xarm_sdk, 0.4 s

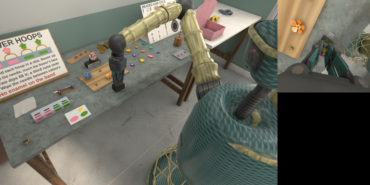R 569 -283 72, 0 0 -100, -94 35 0, 17. Base. Camera 391 396 706, 5 -69 -72, -99 -15 7
arm.set_servo_cartesian([568.6, -282.5, 72.1, -179.8, -0.2, -110.6])
arm.set_gripper_position(129)
base.move(0.0, 0.0, 0.0)

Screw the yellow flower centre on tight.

arm.set_servo_cartesian([567.8, -281.4, 73.9, -180.1, -0.6, -91.0])
